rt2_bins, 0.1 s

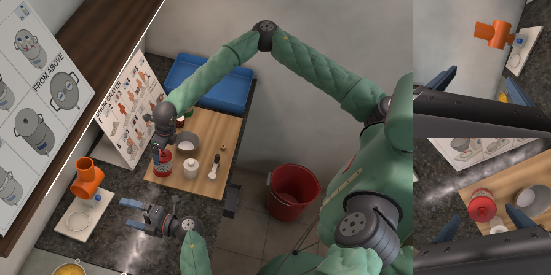R 785 21 126, 0 0 -100, 0 -100 0, 102. L 739 358 222, 99 7 -14, -14 -1 -99, 110. Camera 356 923 1389, 19 -63 -76, -91 -40 10

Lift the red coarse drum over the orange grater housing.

0 128 128 122 128 128 128 19 128 128 128 128 128 128 1
